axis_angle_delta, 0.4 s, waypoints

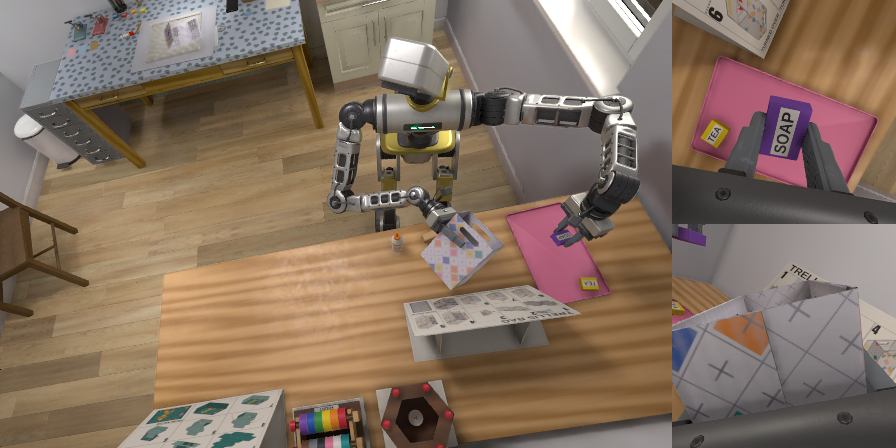R 461 123 157, 75 66 6, 46 -58 67, 80. L 465 367 195, 16 -20 -97, -92 -39 -7, 33. Base. Camera 894 -71 1178, -42 -17 -89, -7 98 -16

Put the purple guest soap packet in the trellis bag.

right position: 0.0 0.0 0.0; rotation: -0.27 -0.71 0.65 0.2; gripper: 7.8
left position: -1.8 -15.8 3.3; rotation: -0.72 -0.21 0.66 19.3; gripper: 3.1
base: 0.0 0.0 0.0
